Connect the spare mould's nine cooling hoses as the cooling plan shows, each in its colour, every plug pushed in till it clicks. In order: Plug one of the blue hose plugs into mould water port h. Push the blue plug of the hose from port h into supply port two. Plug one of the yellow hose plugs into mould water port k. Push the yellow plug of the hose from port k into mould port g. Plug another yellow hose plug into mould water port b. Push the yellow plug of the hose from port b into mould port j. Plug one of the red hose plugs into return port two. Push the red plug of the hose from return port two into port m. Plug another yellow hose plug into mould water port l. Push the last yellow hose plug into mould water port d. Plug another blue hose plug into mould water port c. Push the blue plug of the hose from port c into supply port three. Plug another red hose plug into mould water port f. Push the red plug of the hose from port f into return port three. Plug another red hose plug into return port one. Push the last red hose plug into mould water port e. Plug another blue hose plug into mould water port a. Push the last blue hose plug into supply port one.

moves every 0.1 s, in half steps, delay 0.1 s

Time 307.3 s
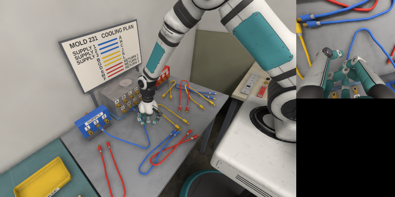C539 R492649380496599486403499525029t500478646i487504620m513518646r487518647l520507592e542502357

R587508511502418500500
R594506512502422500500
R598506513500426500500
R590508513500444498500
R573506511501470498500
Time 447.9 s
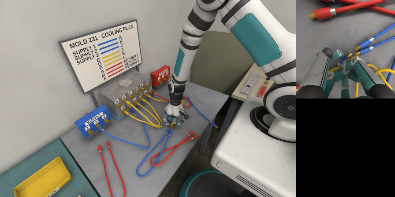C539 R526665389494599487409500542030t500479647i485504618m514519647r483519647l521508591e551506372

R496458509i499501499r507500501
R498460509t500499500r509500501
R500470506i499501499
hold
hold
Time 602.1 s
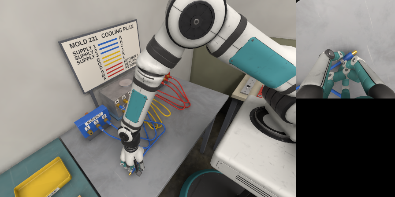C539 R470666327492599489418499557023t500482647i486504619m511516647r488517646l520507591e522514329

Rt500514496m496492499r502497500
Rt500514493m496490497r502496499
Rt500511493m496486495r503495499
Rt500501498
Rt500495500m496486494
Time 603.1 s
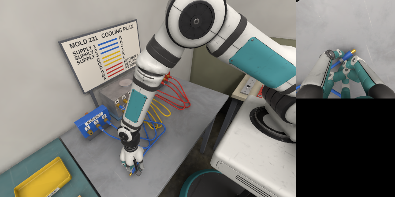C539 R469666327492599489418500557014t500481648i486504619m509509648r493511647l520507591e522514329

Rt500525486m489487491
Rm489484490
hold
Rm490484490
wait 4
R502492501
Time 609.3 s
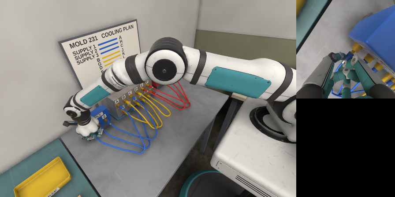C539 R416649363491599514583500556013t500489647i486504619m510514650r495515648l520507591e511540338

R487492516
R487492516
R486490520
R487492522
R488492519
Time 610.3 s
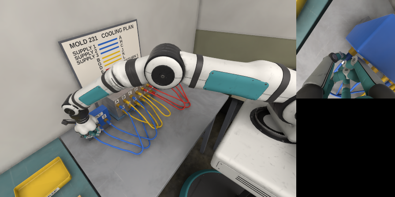C539 R413649365491599513583500556013t500489647i486504619m508514650r493515649l520507591e510544339

R511498495
R509498496
hold
hold
Rt500492500m504505500r494505500
Rt500486502m504506500r493504500
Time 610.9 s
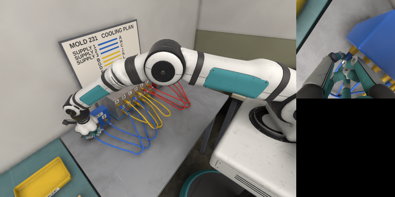C539 R414649365490599514583501556013t500489647i486504619m510513650r495515648l520507591e510541338

R507496496m504507500r491503500
Rt500487502m502504500r491503500
Rt500492500m500500499r497502500
Rt500499499m499498498r500501500
Rt500505497m499499498r502499500
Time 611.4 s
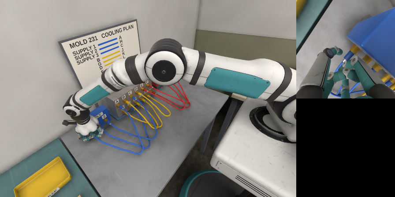C539 R415649364490599514583500556034t500472649i486504619m514519650r485519647l520507591e510541338

Rt500506498m500500498r501499499
hold
hold
R510468491
R522438480
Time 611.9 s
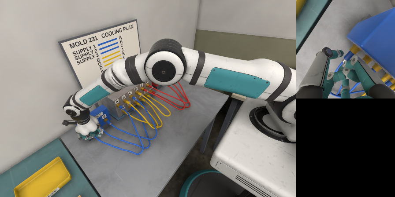C539 R415649364490599514583500556029t500477647i486504619m513518647r487518647l520507591e510541338

R535412469
R552404462
R573412455
R591430451
R601444450
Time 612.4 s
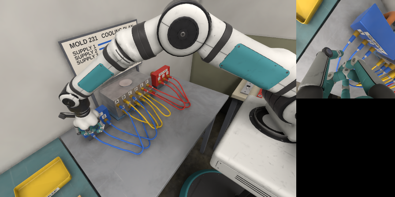C539 R423630357490598514583501556029t500477647i486504619m513518647r487518647l520507591e521516333

R605450451
R607454451
R607454451
R603458452
R596460455
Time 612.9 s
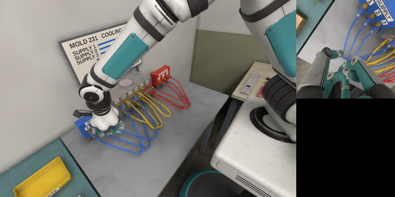C539 R454615342489598514583501556029t500477647i486504619m513518647r487518647l520507591e543493326

R578468464
R556478476
R530488486
hold
hold
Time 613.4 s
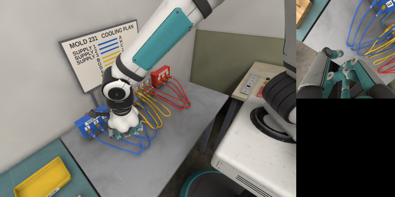C539 R471608333490598514583501556029t500477647i486504619m513518647r487518647l520507591e559484322

hold
hold
R504498501
hold
hold
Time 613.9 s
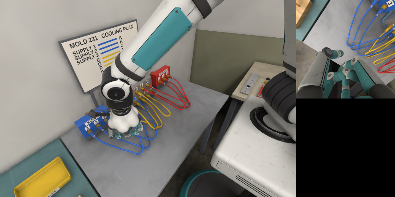C539 R471608333490599514583500556029t500477647i486504619m513518647r487518647l520507591e559484322

hold
hold
hold
hold
hold
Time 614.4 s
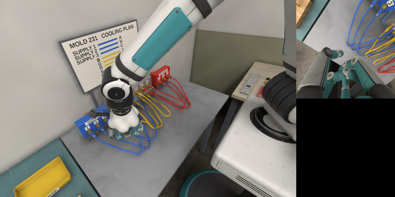C539 R471608333490599514583500556029t500477647i486504619m513518647r487518647l520507591e559484322

done
